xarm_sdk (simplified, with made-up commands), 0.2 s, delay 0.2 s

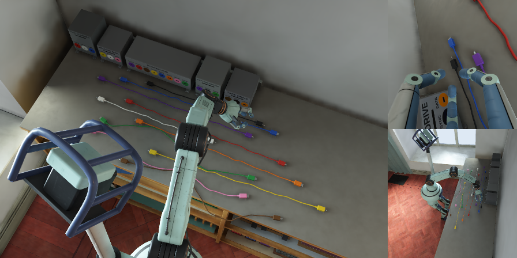R 667 -64 894, 32 -67 -67, -28 60 -75, 33, tips 0 -24 147, 21 12 146, -21 12 146. Base. Camera -193 -153 2512, 40 16 -90, 37 -93 0
arm.set_servo_cartesian([666.7, -63.5, 894.3, -131.8, 0.2, -154.5])
arm.set_gripper_position(195)
arm.move_thumb(0.0, -24.2, 146.6)
arm.move_index(21.3, 11.8, 146.2)
arm.move_middle(-21.3, 11.8, 146.1)
base.move(0.0, 0.0, 0.0)

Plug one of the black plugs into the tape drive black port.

arm.set_servo_cartesian([668.3, -68.1, 885.2, -132.1, 0.5, -154.8])
arm.move_thumb(0.0, -24.4, 146.7)
arm.move_index(21.6, 11.9, 146.2)
arm.move_middle(-21.7, 11.9, 146.3)
base.move(-0.2, 0.0, 0.0)
